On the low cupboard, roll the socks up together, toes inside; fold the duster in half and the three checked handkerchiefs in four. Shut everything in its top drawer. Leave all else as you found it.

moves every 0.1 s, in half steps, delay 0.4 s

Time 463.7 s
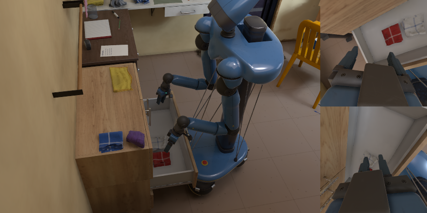C545 R502891649476597495572521566030e595849657 L517883540467594493538520590090e613849552

R499508494508464499500
R497510493506464501500
R499510494504464503500
R499510492499464504500
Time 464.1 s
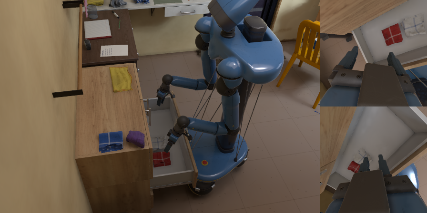C545 R502892648478597495553516583030e594849658 L517883540467594493538520590090e613849552

R498510491497464504500
R496512491499464504500
R496514491499464506500
R496516491499464506500
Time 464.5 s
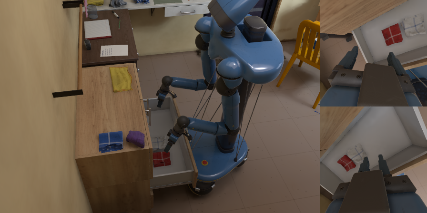C545 R502895646479598495525511596030e593849658 L517883540467594493538520590090e613849552

R496516491499462506500
R496516491497462506500
R498516491497464506500
R498518491499464506500
